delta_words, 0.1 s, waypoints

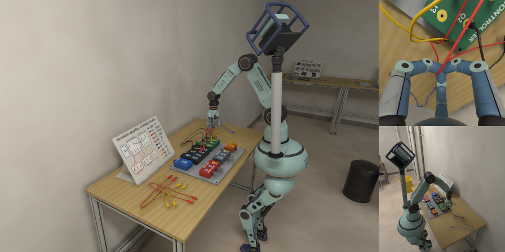R 176 721 1671, 0 100 0, -91 0 42, 0, tips 0 -6 132, 6 3 133, -6 2 132. Base. Camera 1661, 0 39 92, 100 0 0

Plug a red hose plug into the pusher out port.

R right 15 down 24 away 56 cw 1t500507495i489493491m511494491 B500500499
